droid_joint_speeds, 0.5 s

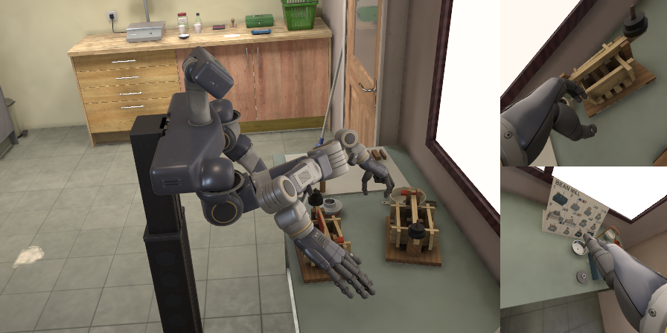R joints -9 103 65 122 -78 -99 -79, 318 -439 1143, -1 2 -100, 85 -53 -2, 28, tips 56 104 74, 27 141 100, 4 153 102, -18 144 97, -40 121 87. L joints -11 44 29 79 0 -86 -33, 615 220 945, 0 -1 -100, -96 28 0, 55, tips 15 -12 124, 24 -81 125, 6 -82 125, -10 -40 66, -21 -40 59. Torso joints 610. Base. Camera 163 -1288 1908, 0 88 -48, 100 -4 -7

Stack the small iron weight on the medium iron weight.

[0.00, 0.00, 0.00, 0.00, 0.00, 0.00, 0.00, 0.71, 0.000, 0.000, 0.000, 0.000, 0.000, 0.000, 0.000, 0.000, 0.000, 0.000, 0.000, 0.000, 0.000, 0.000, 0.000, 0.41, -0.10, 0.20, 0.12, 0.23, -0.21, -0.53, 0.43, 0.000, 0.000, 0.000, 0.000, 0.000, 0.000, 0.000, 0.000, 0.000, 0.000, 0.000, 0.000, 0.000, 0.000, 0.000, 0.000, 0.000, 0.000, 0.000]
